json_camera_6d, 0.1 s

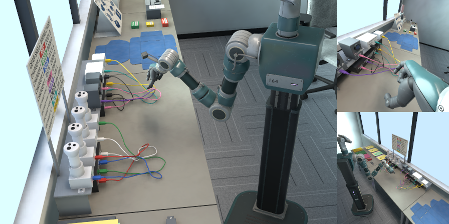R -96 -135 1892, -39 78 49, -8 -56 83, 41, tips 15 8 118, 15 86 118, 6 43 75, -10 40 66, -22 39 59. Base. Camera 1168, -5 -82 -57
{"arm": {"position": [-0.096, -0.135, 1.892], "rotation": [-0.917, -0.285, -0.278, -0.076, -0.559, 0.826], "gripper": 0.041, "thumb": [0.015, 0.008, 0.118], "index": [0.015, 0.086, 0.118], "middle": [0.006, 0.043, 0.075], "ring": [-0.010, 0.040, 0.066], "little": [-0.022, 0.039, 0.059]}, "base": [0.000, 0.000, 0.000]}

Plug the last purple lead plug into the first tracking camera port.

{"arm": {"position": [-0.063, -0.147, 1.888], "rotation": [-0.925, -0.270, -0.266, -0.076, -0.556, 0.828], "gripper": 0.042, "thumb": [0.015, 0.008, 0.118], "index": [0.015, 0.086, 0.118], "middle": [0.006, 0.043, 0.074], "ring": [-0.010, 0.040, 0.066], "little": [-0.021, 0.039, 0.060]}, "base": [0.000, 0.000, 0.000]}
